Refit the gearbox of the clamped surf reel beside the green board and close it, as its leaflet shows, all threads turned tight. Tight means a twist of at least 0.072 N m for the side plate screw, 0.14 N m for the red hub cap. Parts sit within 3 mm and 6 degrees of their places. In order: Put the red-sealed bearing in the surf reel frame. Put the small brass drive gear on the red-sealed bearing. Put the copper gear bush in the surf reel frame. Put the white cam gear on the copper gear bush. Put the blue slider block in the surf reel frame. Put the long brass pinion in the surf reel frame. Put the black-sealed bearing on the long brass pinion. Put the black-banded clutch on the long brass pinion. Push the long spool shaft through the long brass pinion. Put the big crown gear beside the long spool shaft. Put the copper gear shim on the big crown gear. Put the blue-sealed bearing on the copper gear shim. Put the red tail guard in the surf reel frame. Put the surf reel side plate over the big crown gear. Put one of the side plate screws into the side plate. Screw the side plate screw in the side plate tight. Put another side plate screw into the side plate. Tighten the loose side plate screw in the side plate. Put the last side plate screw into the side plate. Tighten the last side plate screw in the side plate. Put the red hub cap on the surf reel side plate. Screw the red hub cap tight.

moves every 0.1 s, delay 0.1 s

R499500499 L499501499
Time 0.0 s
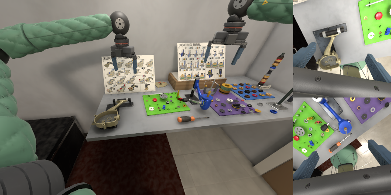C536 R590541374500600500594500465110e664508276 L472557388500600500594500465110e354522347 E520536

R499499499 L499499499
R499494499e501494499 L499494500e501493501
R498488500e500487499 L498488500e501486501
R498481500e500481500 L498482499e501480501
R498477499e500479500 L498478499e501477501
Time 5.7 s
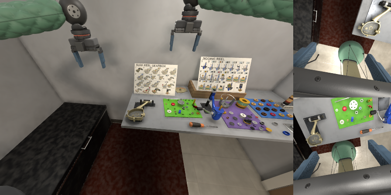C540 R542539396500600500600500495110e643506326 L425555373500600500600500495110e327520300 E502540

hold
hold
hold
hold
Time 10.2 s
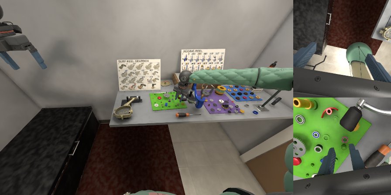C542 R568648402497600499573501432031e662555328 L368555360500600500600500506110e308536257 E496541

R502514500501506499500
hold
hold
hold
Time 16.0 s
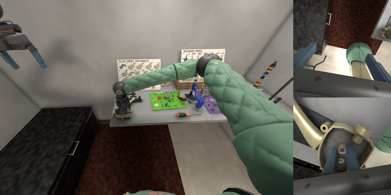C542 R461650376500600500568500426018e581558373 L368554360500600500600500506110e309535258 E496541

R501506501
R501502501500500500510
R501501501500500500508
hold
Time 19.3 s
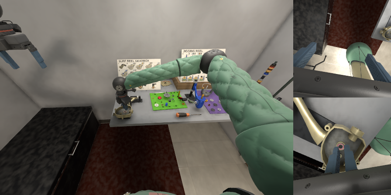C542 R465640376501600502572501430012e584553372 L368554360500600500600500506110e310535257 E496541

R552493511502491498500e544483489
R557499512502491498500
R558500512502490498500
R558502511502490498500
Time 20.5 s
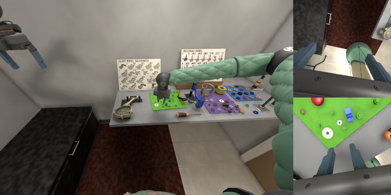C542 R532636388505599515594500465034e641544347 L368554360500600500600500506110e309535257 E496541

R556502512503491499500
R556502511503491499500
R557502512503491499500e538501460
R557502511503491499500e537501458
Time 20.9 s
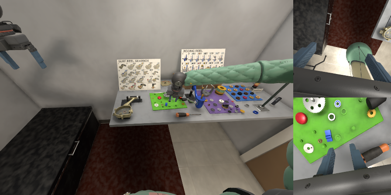C542 R556636392504598520598501478034e658545332 L368554360500600500600500506110e309535257 E496541

R555503512503491499500e535503458
R547510510503491499500e527507465
R539518509503491499500e522508471
R522528506503492500500
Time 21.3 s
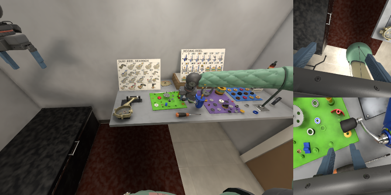C542 R576638396502597525600500492034e671546316 L368554360500600500600500506110e308535257 E496541

R509534505502493500500
R502532507
R500524508
R499514506501500500500
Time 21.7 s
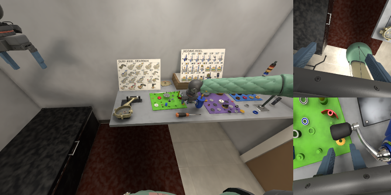C542 R580650398500596527600500500034e673551314 L368555360500600500600500506110e308535257 E496541

hold
hold
hold
hold
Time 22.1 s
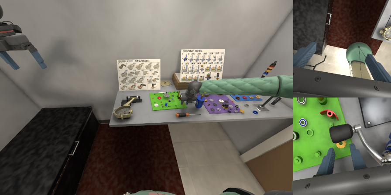C542 R580652399500596528600500500034e672553315 L368554360500600500600500506110e308535257 E496541

hold
hold
R499502501
hold
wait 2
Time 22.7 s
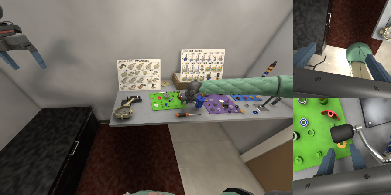C542 R580652399500596528600500500034e672553315 L368555360500600500600500506110e309535257 E496541

R501506504
R501511506
R500513507
R500512506e497498504
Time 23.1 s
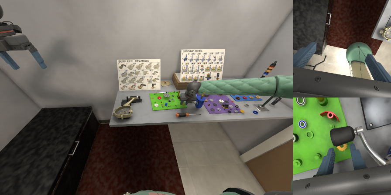C542 R580655400500596528600500500034e672553316 L368554360500600500600500506110e309535257 E496541

R501508505e497498503
hold
hold
R500501501500500500467
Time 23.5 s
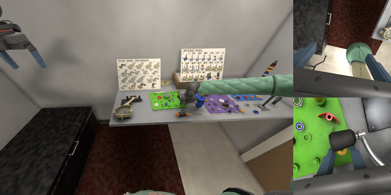C542 R580656402500596528600500499034e670552318 L368554360500600500600500506110e309535257 E496541

R500502500
hold
hold
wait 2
R500493496
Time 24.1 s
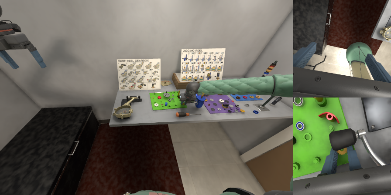C542 R580656401500596528600500499022e670552318 L368554360500600500600500506110e309535257 E496541

R501484492
R501474490500501500500
R500470491499502500500
R496469494499504500500
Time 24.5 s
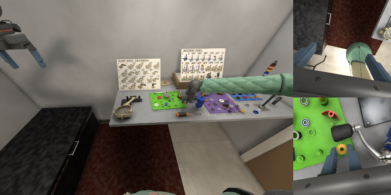C542 R580647398500596528600500499022e673551314 L368554360500600500600500506110e309535257 E496541

R488472497500506500500
R474481496500507500500e490488513
R459489494500507500500e480488526
R449497492499507500500e474491534
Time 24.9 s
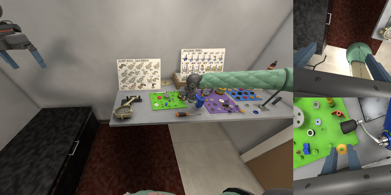C542 R572637396503596528600500490022e672547315 L368554360500600500600500506110e308535258 E496541

R447501491499507500500e469494537
R446502490500508500500e467495537
R445502490500508501500e464496537
R445502490500508501500e460498537
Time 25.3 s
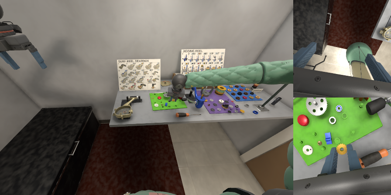C542 R551637392506596527598500479022e659544331 L368554360500600500600500506110e309535257 E496541

R446501491500507500500e459497536
R447503491500507500500e455499535
R446502491500508500500
R448501491500508501500
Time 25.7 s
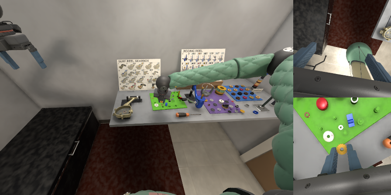C542 R528637388509596526595500469022e641544347 L368554360500600500600500506110e309535257 E496541

R446501490500507501500
R447502490500507500500e447500528
R447502491500507500500e444499526
R445501491500508500500
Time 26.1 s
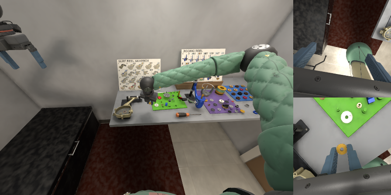C542 R506637383512596525591500459022e621545359 L368554360500600500600500506110e309535257 E496541

R446502491500508501500
R447501490500507501500
R448502490500507500500
R447503491500507500500e443504513
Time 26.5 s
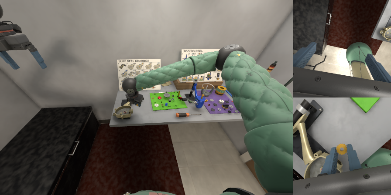C542 R483637379514596524586500449022e598547368 L368554360500600500600500506110e309535257 E496541

R448507491500507500500e441504510
R456515492500508501500 Le499501496
R468522494500508501500
R484524498500506501500
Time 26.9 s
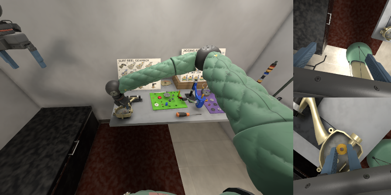C542 R464640375517596522580500439022e576550373 L368554360500600500600500506110e310535257 E496541

R495524499
R500514501
R500505501500500500500
hold
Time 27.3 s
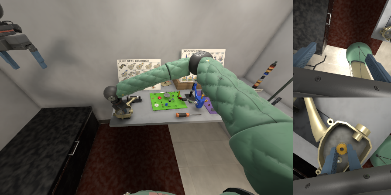C542 R460648375517596522577500437022e570556373 L369554360500600500600500506110e309535257 E496541

hold
R501502501
hold
R502502501
hold
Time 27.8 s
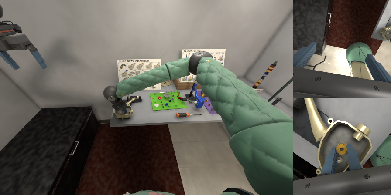C542 R460648375518596522577500436022e570556373 L368555360500600500600500506110e310535257 E496541

hold
hold
R501503501500503500500
R501505501500506500500
R501507501
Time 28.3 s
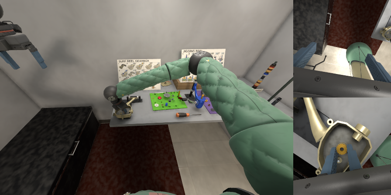C542 R461648375518596521576500435022e570556373 L368555360500600500600500506110e310535257 E496541

R501507501
R501505501
hold
hold
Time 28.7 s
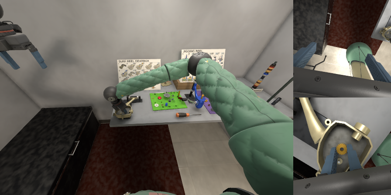C542 R461649375519596521574500432022e569557374 L368555360500600500600500506110e309535257 E496541

R501503501
R500501501
R500503501
R501505501
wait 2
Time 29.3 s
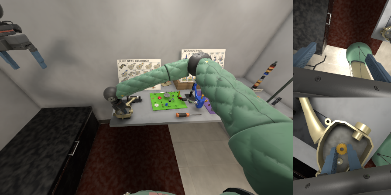C542 R461650375519596521574500433022e569557373 L368554360500600500600500506110e310535257 E496541

hold
R501501501500500500510
R501501501500500500508
hold
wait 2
